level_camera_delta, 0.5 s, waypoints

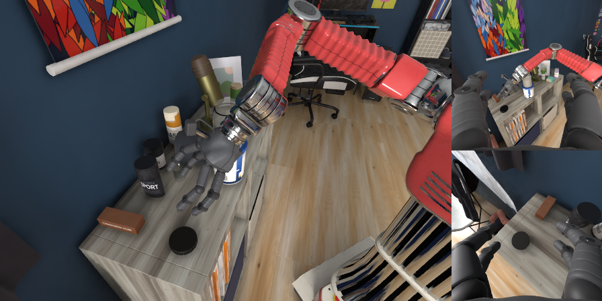R -96 371 333, -67 70 -24, -34 0 94, 97, tips 19 -56 147, 18 57 147, -18 57 147, -18 -57 147. L 262 93 137, -51 7 86, 85 14 50, 126, tips 18 74 147, 18 -74 147, -18 -74 147, -18 74 147. Camera 535, -1 63 77, 100 2 0

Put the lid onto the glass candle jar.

R479599462500493500501t500500500i500500500m500500500r500500500 L500500500500500500500
